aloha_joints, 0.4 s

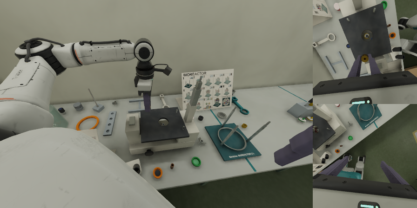R joints 132 43 -96 115 127 -98 72, 336 -162 1160, 0 0 -100, 0 -100 0, 128. L joints 106 64 -100 112 99 -92 -8, 414 303 1004, -1 0 -100, -83 -56 1, 27. Torso joints 384. Base. Head 36 42. Camera 138 49 1360, 60 44 -67, 59 -81 0
[1.859, 1.113, -1.744, 1.952, 1.724, -1.609, -0.147, 0.21, 2.302, 0.753, -1.683, 2.001, 2.216, -1.705, 1.261, 1.00, 0.384, 0.000, 0.000, 0.000, 0.630, 0.734]

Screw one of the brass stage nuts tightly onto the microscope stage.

[1.814, 0.791, -1.740, 1.645, 1.735, -1.563, -0.123, 0.16, 2.301, 0.755, -1.683, 2.001, 2.216, -1.705, 1.260, 1.00, 0.385, 0.000, 0.000, 0.000, 0.629, 0.734]
